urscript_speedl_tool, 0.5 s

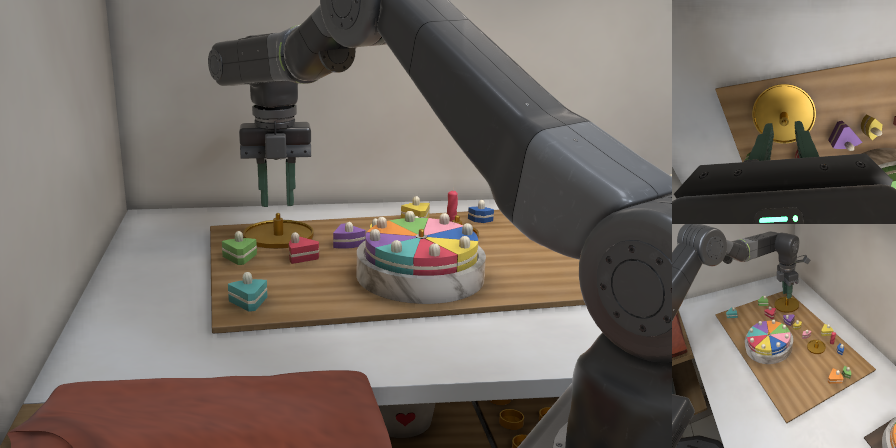R -97 387 1192, 0 100 0, 100 0 8, 30. Base. Camera 462, 0 34 94, 100 0 0

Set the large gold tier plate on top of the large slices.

speedl(in_tool([-0.001, 0.001, 0.078, 0.00, 0.00, 0.00]), a=5)
rq_move(186)
set_base([0.000, 0.000, 0.000])
